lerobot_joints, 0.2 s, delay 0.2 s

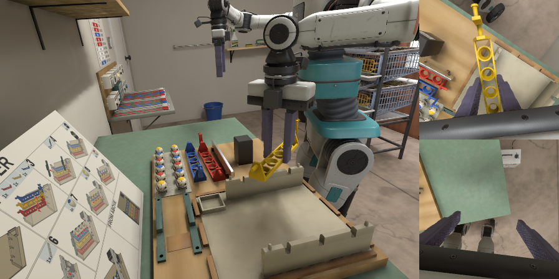R joints 94 28 -78 102 -84 102 -106, 430 -95 247, 0 0 -100, 0 -100 0, 128. L joints 98 110 -102 128 -95 88 78, 256 464 130, 0 0 -100, -87 50 -1, 35. Torso joints 393. Base. Camera 323 987 396, 15 -91 -39, -99 -13 -7
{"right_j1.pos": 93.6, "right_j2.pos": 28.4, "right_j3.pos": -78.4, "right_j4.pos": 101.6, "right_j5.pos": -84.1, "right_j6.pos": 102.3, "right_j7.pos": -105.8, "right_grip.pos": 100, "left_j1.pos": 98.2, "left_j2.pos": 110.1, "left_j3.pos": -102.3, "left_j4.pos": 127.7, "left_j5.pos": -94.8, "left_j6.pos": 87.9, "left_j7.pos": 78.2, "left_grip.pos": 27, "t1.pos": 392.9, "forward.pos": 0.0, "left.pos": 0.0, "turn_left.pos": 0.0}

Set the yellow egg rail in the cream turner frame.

{"right_j1.pos": 93.6, "right_j2.pos": 28.3, "right_j3.pos": -78.4, "right_j4.pos": 101.6, "right_j5.pos": -84.1, "right_j6.pos": 102.3, "right_j7.pos": -105.8, "right_grip.pos": 100, "left_j1.pos": 99.0, "left_j2.pos": 112.9, "left_j3.pos": -104.2, "left_j4.pos": 118.2, "left_j5.pos": -95.8, "left_j6.pos": 86.4, "left_j7.pos": 101.9, "left_grip.pos": 0, "t1.pos": 393.2, "forward.pos": 0.0, "left.pos": 0.0, "turn_left.pos": 0.0}
